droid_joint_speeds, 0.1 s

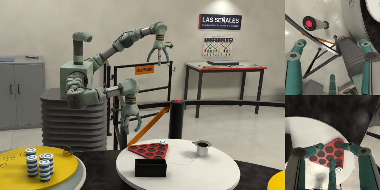R joints 93 83 -82 108 -130 125 87, 380 -486 221, 0 0 -100, 26 97 0, 52, tips 0 -34 146, 30 17 146, -30 17 146. L joints 131 5 -117 40 -100 139 -111, 560 102 500, 0 0 -100, 0 -100 0, 142, tips 0 82 147, 71 -41 147, -71 -41 147. Torso joints 336. Base. Camera 394 -2067 837, 3 97 -26, 100 -2 4

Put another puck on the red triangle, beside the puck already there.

[-0.05, 0.70, 0.10, 0.36, 0.03, 0.00, -0.33, 0.63, 0.000, 0.000, 0.000, 0.000, 0.000, 0.000, 0.000, 0.000, 0.000, 0.00, 0.00, 0.00, -0.01, 0.00, 0.00, -0.01, 0.00, 0.000, 0.000, 0.000, 0.000, 0.000, 0.000, 0.000, 0.000, 0.000, 0.000, 0.000, 0.000, 0.00]
